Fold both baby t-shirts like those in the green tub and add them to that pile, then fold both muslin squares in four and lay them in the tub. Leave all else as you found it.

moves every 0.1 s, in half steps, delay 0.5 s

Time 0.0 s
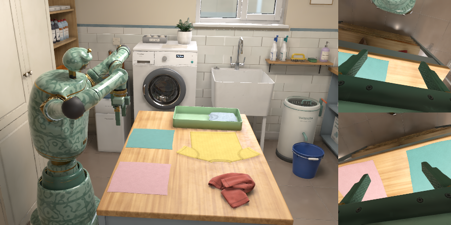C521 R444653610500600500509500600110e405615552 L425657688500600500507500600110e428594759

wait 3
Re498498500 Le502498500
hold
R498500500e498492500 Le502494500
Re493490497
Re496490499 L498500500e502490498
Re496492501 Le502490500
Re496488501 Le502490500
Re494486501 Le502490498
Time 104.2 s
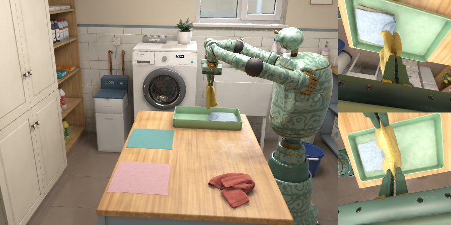C521 R565633727498597474400500507006e619588790 L565634701502597526400500508004e608588630

hold
hold
hold
hold
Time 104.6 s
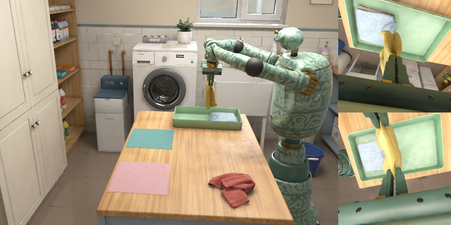C521 R565633727498597474400500507006e619588790 L565634701502597526400500508004e608588629

hold
hold
hold
R494506500 L494508500
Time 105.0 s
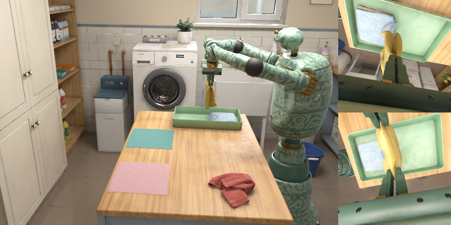C521 R565633727498597474400500507006e619588790 L565634701502597526400500508004e608588629

R486516499 L486516499
R478530499 L478528499
R474536500 L474536502
R482542499 L480542501
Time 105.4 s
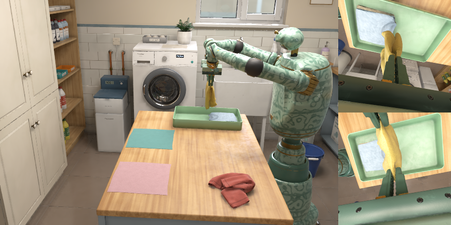C521 R565633727498597474400500507006e619588790 L565634701502597526400500508004e608588629

R490544501 L488544501
R496550500 L494548500
R498552500 L498552500
R502536500500500502500 L504538500500500502500
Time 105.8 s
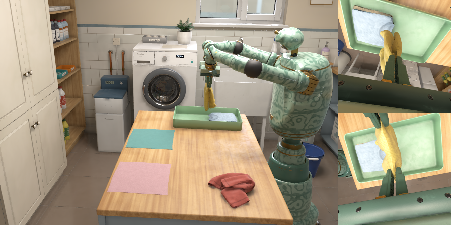C521 R562638727498597474400500507006e617591788 L561639700502597526400500508004e606592632

R512516499500500506500 L512516499500500506500
R532500498501500508500 L530502496501500508500
R550496497501500510500 L548496495501500508500
R556496496501498510500 L556496494501500510500e513480459
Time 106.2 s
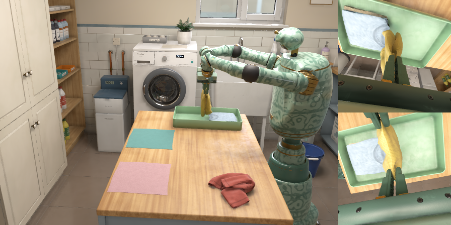C521 R559649727498597474400500507006e615597788 L558649701502597526400500508004e605599632

R556496496501498510500 L556498494501500510500
R554500497501500512500 L554502495503500510500
R552506497501500512500 L552506497503500512500
R550510497501498512500 L550510497501500512500
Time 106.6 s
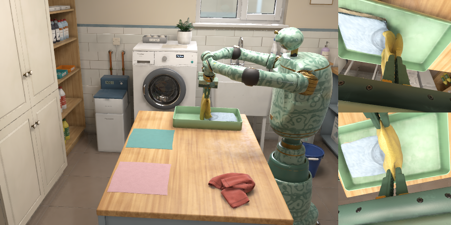C521 R564652726494597475400496507006e617598794 L563653700497596526400495508004e606598625

R548512497501498512500 L546514495501498512500
R546516497501500512500 L544516495501500512500
R544518497501500512500 L544518495501500512500
R542522497501500512500 L542522495499500512500
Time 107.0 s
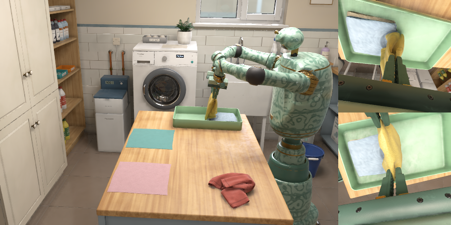C521 R577652725484596475401485507006e621597802 L576653699487595528401485508004e609595617

R540524497501500512500 L538526498499500512500
R538530498501500512500 L536530498501500512500
R538534498501500512500 L538534496501500512500
R534534498501500512500 L534536496501500512500
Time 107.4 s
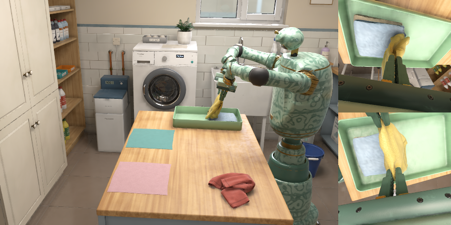C521 R586655725476594476403477507006e624598806 L585657699479594528403476508004e611595613

R530536498503500512500 L530538498501500514500
R526538498503500512500 L526538498501500512500
R524540496501500510500 L522540497501500510500
R522542497501498510500 L518544497501500508500
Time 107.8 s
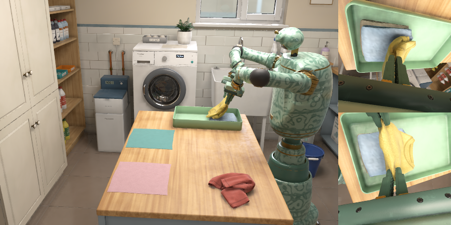C521 R594662724467591476406468507006e624601807 L593663698471591528406467507004e611597612

R518540499501500510500 L516544499501500508500
R512534499501500508500 L512536499501500508500
R508526499 L508524499500500506500
R504512500500500502500 L506512500
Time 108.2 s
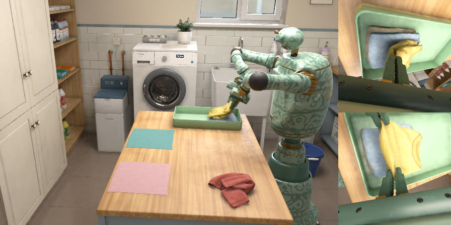C521 R601670723459588477409459506006e622605806 L600671697462588529409459507004e609604613

R502504502500500502500 L502504500
hold
hold
hold
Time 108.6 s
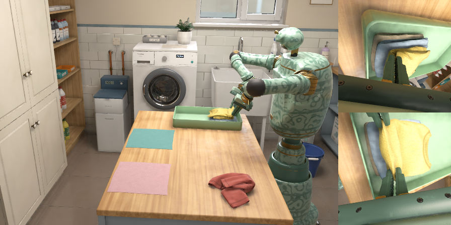C521 R604679723454586478412454506006e621610804 L603680697457586530412454507004e608611615

R502500498 L502500498
R504502496 L504502496e500496500
R506502494 L506504494
R506502494 L506502496
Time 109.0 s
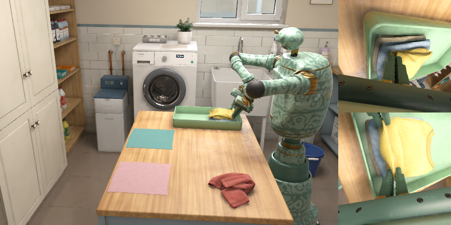C521 R604680723453585478412453506006e621611804 L603681697457585530412453507004e608611615

R504502496 L506502496
R504504496 L506504496
hold
L502500498
hold
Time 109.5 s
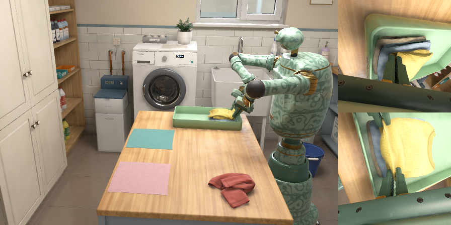C521 R605680722453585478412453506006e620611802 L604682696457585530412453507004e608611614

hold
hold
R502496500500500500522 L502496500500500502525
R504494500 L502494500
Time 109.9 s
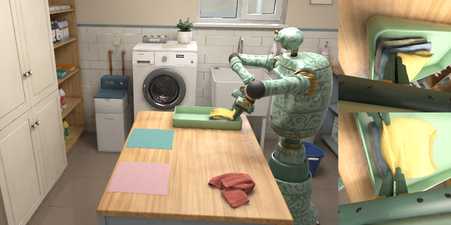C521 R605681722453585478412453506006e620612802 L604682695457585530412453507004e608612614

R504492500 L502492500
R502492500 L502492500
hold
R502498500
L502500500
